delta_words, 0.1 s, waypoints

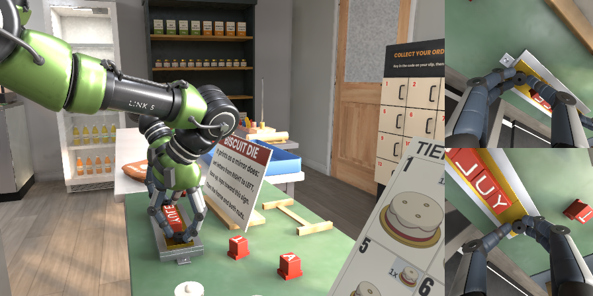R -86 283 576, 0 100 0, 98 0 -19, 19, tips 0 -21 146, 12 13 147, -12 18 147. L -141 284 745, -1 100 1, 80 1 -60, 17, tips 0 20 145, 12 -14 146, -12 -14 146. Base. Camera 328, 0 21 98, 100 2 0

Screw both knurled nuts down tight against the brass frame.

R left 1 near 1 cw 21 close 4t500504498i500500499m500496499 L right 1 up 1 near 2 cw 21 tipright 1 close 15t500495498i500504499m500504499 B500500500
